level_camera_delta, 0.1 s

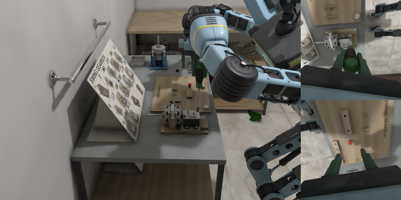R 168 595 1319, -1 100 0, -100 -1 7, 53. L 165 492 1014, 1 100 -1, 93 -1 -38, 31. Base. Camera 721, -2 51 86, 100 3 0

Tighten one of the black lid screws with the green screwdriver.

R500500500 L499499500500441500469 B500500500
